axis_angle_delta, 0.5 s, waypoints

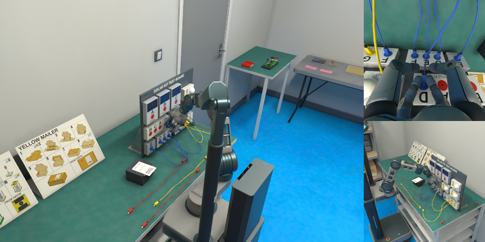R 520 -339 175, 50 7 -86, 51 78 36, 27, tips 0 -28 158, 28 0 158, 0 17 159, -20 0 160. Base. Camera -444 914 1214, 49 -69 -53, -80 -60 4

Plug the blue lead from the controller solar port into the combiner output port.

position: 0.6 0.0 0.1; rotation: -0.02 -1.00 -0.02 4.6; gripper: 1.1; thumb: 0.0 -0.1 0.0; index: -0.1 0.0 0.0; middle: 0.0 -1.5 -0.7; ring: 1.7 0.0 -0.8
base: 0.0 0.0 0.0
